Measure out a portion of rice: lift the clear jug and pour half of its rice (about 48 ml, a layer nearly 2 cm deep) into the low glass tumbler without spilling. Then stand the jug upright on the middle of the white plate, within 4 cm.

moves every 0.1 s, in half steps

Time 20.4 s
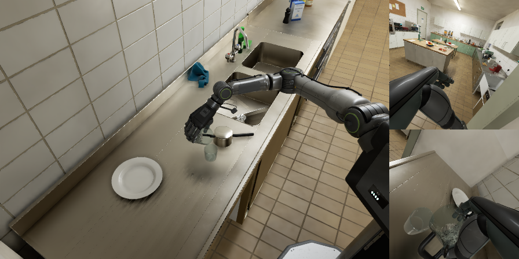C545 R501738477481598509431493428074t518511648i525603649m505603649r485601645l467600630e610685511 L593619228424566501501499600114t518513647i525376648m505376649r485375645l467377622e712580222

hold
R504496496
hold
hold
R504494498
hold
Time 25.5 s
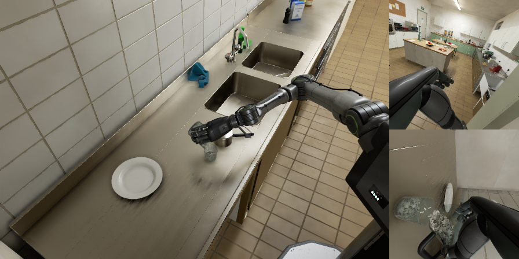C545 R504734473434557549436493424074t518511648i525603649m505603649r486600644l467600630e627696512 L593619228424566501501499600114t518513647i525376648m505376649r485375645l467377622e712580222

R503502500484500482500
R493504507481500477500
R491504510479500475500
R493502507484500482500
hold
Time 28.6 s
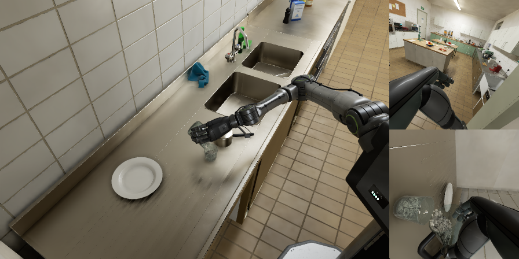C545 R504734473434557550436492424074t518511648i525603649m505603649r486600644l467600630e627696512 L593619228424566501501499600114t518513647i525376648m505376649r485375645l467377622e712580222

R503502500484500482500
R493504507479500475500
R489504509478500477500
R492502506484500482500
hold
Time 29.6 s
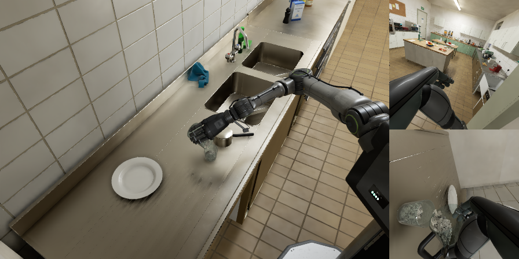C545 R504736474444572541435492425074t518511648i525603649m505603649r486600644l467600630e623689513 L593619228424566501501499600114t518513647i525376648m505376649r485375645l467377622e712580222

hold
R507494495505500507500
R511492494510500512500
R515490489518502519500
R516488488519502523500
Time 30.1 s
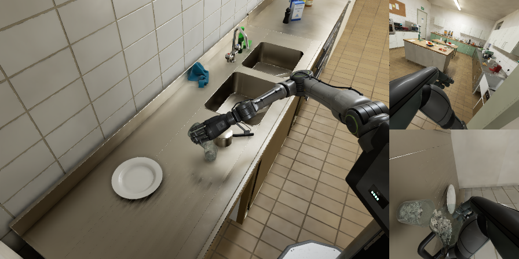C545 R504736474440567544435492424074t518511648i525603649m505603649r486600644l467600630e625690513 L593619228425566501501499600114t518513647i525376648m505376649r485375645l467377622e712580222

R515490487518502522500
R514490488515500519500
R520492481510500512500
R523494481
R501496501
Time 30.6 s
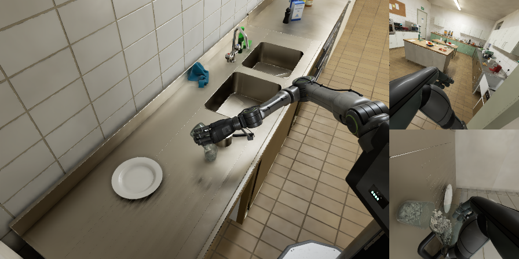C545 R507734471434555550436492424074t518511648i525603649m505603649r486600644l467600630e629698511 L593619228425566501501499600114t518513647i525376648m505376649r485375645l467377622e712580222

R476496524
R478496521
R499498501499500499500
R508500494492500490500
R504502498485500481500
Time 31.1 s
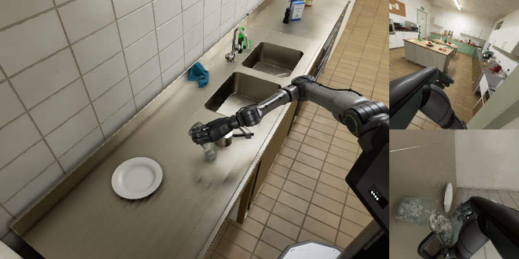C545 R505735473435558549435492424074t518511648i525603649m505603649r486600644l467600630e628697511 L593619228425566501501499600114t518513647i525376648m505376649r485375645l467377622e712580222

R493504507479500475500
R489504509478500477500
R492502506484500482500
hold
hold
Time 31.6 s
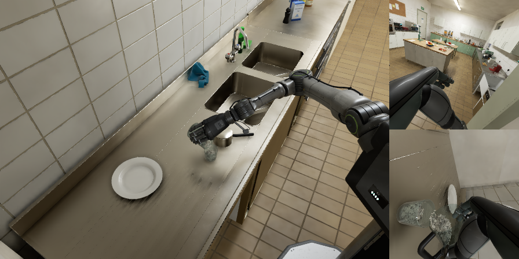C545 R504737474444571542434492425074t518511648i525603649m505603649r486600644l467600630e623690513 L593619228425566501501499600114t518513647i525376648m505376649r485375645l467377622e712580222

hold
hold
hold
hold
hold
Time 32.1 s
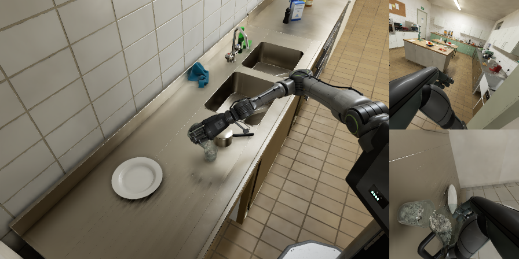C545 R504737474444571542434492425074t518511648i525603649m505603649r486600644l467600630e623689513 L593619228424566501501499600114t518513647i525376648m505376649r485375645l467377622e712580222

hold
R499498504493500493500
R493502507485500484500
R489500512475500474500
R486498512472500469500
R488492513469500466500
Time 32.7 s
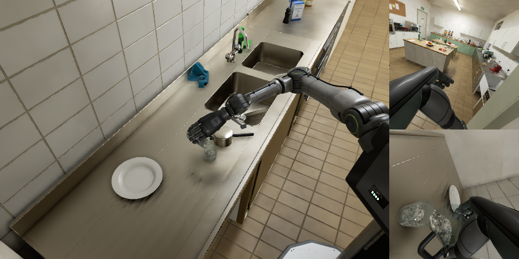C545 R502738476453582533433492426074t518511648i525603649m505603649r486600644l467600630e620686514 L593619228424566501501499600114t518513647i525376648m505376649r485375645l467377622e712580222

R485484511467498465500
R476466502466498463500
R466448490466500466500
R454444477469510469500
R446450467470522473500
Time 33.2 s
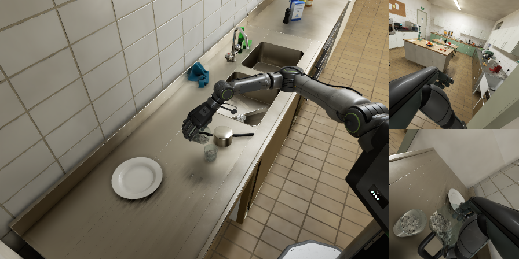C545 R497733475476596512431492428074t518511648i525602649m505603649r486600644l467600630e607684511 L593619228424566501501499600114t518513647i525376648m505376649r485375645l467377622e712580222

R443464464473530476500
R440470464476536478500
R442476466477538481500
R442480466475538483500
R442484466474538484500
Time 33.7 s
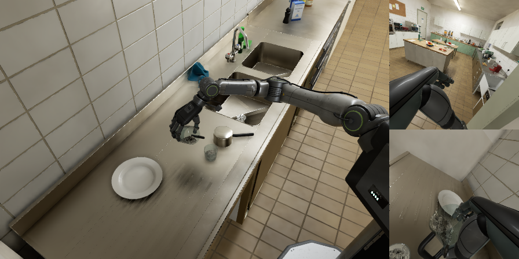C545 R486727468493600497414493449074t518511648i525602649m505603649r486600644l467600630e591692501 L593619228424566501501499600114t518513647i525376648m505376649r485375645l467377622e713580222

R440486464474538487500
R440488464474538487500
R442490466473536488500
R443492467471536490500
R445494466471538493500
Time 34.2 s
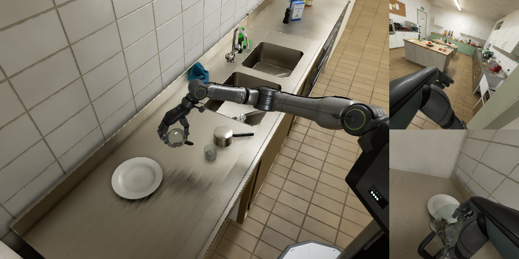C545 R473726460500598478403494475074t518511648i525602649m505603649r486600644l467600630e579697491 L593619228424566501501499600114t518513647i525376648m505376649r485375645l467377622e713580222

R445496466471538496500
R445498466470538497500
R445500466470538497500
R445500466469538499500
R446504467470538500500
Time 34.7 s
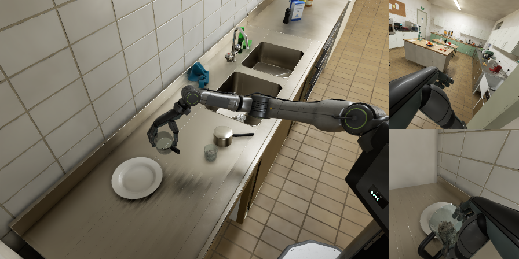C545 R462726453496591460400495500074t518511648i525602649m505603649r486601644l467600630e572702483 L593619228424566501501499600114t518513647i525376648m505376649r485375645l467377622e713580222

R446506467470538503500
R449508467469538504500
R449510464469538507500t502536494i498481499m501486498r500496500
R450512465469538507500
R450514465471538508500
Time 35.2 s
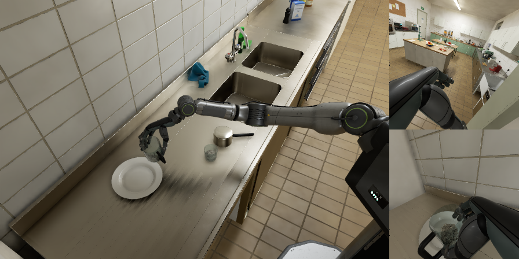C545 R449728445479579442405497530074t518511648i524603649m505603649r485601644l467600630e568707475 L593619228424566501501499600114t518513647i525376648m505376649r485375645l467377622e713580222

R450518465471538511500
R452520464472538513500
R453526462474538514500
R453532462478540512500
R454540461485540508500
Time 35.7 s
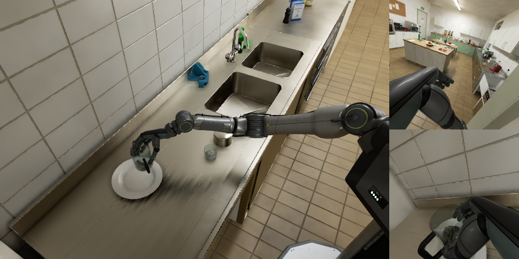C545 R437733438457564437416499555074t518511648i524603649m505603649r485601644l467600630e566716465 L593619228425566501501499600114t518513647i525376648m505376649r485375645l467377622e713580222

R456548462492538506500
R466554469497526503500
R478554480
R490536491501506501500
R497518497
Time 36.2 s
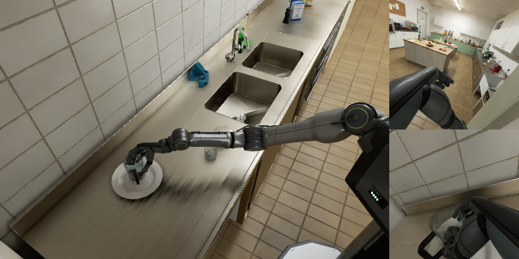C545 R429743432446561442427500568074t518511648i524603649m505603649r485600644l467600630e563721453 L593619227425566501501499600114t518513647i525376648m505376649r485375645l467377622e713580222

hold
hold
hold
hold
hold
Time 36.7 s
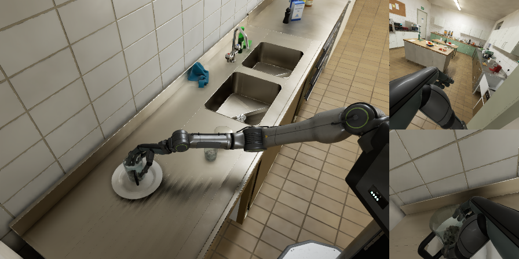C545 R429744432445561443427499569074t518511648i524603649m505603649r485600644l467600630e563722452 L593619228424566501501499600114t518513647i525376648m505376649r485375645l467377622e713580222

hold
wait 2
R500510503499500499500
R499522504499502499500
R500532503
R501530501
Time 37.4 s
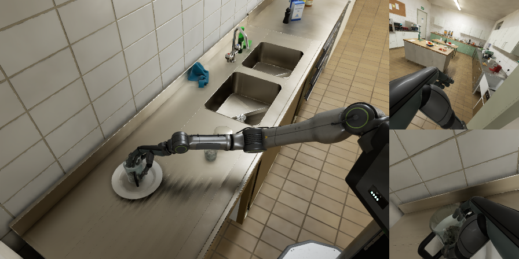C545 R428748433445561443428500569074t518511648i524603649m505603649r485600644l467600630e563722451 L593619228424566501501499600114t518513647i525376648m505376649r485375645l467377622e713580222

R503524503
R503516503t501527497i499486500m501489499r500497500
R503508500t500509500i500495500m500496500r500499500
R503504500t500499500i500501500m500501500r500501500
Rl500501500
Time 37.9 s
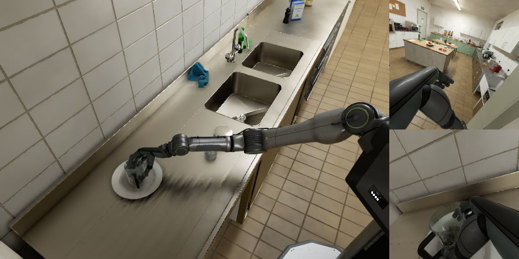C545 R428751433445561443428500569077t518509648i525604649m505605649r485601645l467600630e563723450 L593619228424565501501499600114t518513647i525376648m505376649r485375645l467377622e713580222

Rm500501500r500501500l500502500
Rt499500500i500501500m500501500r500501500l500502500
Rt499498500i500503500m500503500r500503500l500503500
R503498500t499492500i500507500m500507500r500508500l501505499
Rt500488500i500510500m500509500r500511500l501509498
Rt500488500i500511500m500510500r500512500l501510497
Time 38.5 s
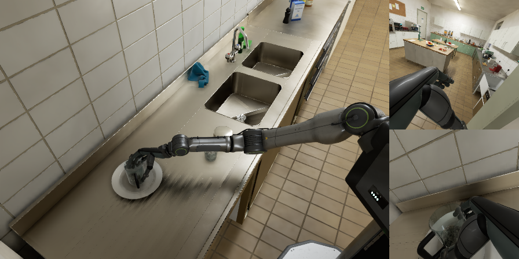C545 R428752433445561443428500569092t517502648i525612649m505612649r485609645l467607629e563723450 L593619228424566501501499600114t518513647i525376648m505376649r485375645l467377622e713580222

Rt501491500i500508500m500509500r500510500l500510496
Rm500505500l499508497
Ri501500500m500501500
Ri500499500l499504498
hold
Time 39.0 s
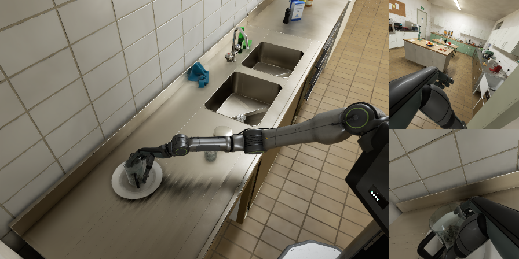C545 R428752433445561443428500569108t518492648i525619649m505619649r485619645l466619625e563723450 L593619228424566501501499600114t518513647i525376648m505376649r485375645l467377622e713580222

hold
R513484512t500496499i500504499m500504500r500505500l500503498
R528468526t500495498i500506499m500506500r500506500l500504498
R546450545
R556434557
R565422565
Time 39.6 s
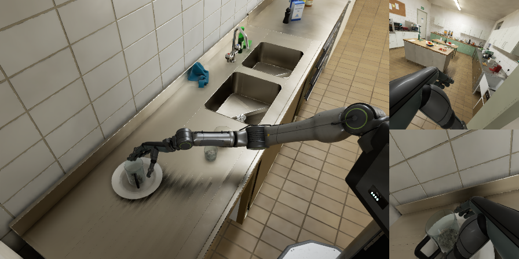C545 R434745439445561443428500570114t518488647i525625648m505625649r485625645l466623623e568723458 L593619228424566501501499600114t518513647i525376648m505376649r485375645l467377622e713580222

R567414569
R565414565
R559418560
R549432547
R537446534
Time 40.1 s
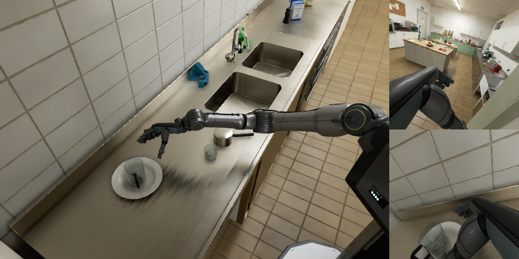C545 R446729452445561444428500570114t518488646i525625648m505625649r485625645l466623623e578717477 L593619228424566501501499600114t518513647i525376648m505376649r485375645l467377622e713580222

R522466520
R512480511
hold
R503494500
hold
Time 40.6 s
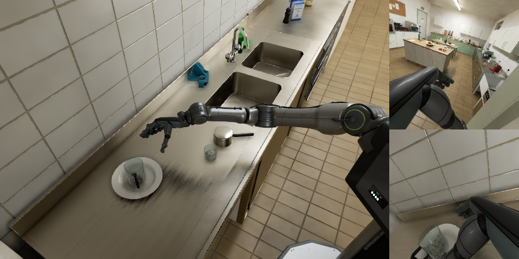C545 R449725455445561443428500569114t518488646i525625648m505625649r485625645l466623623e580714481 L593619228424566501501499600114t518513647i525376648m505376649r485375645l467377622e713580222

hold
hold
hold
hold
hold
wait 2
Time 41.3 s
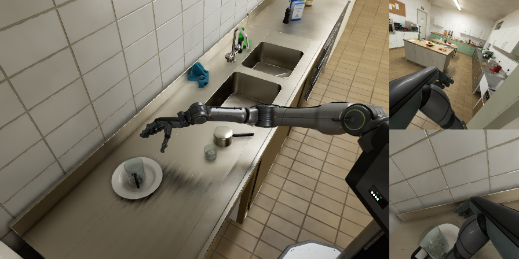C545 R449725455445561443428500569114t518488646i525625648m505625649r485625645l466623623e580714481 L593619228424566501501499600114t518513647i525376648m505376649r485375645l467377622e713580222

hold
hold
hold
hold
hold
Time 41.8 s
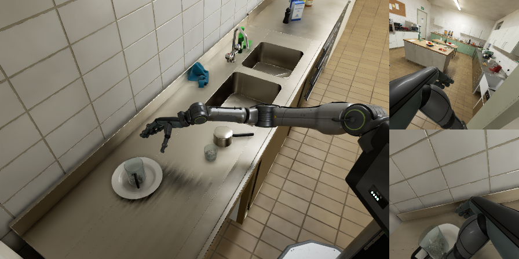C545 R449725455445561443428500569114t518488646i525625648m505625649r485625645l466623623e580714481 L593619228424566501501499600114t518513647i525376648m505376649r485375645l467377622e713580222

hold
hold
hold
hold
hold
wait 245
done
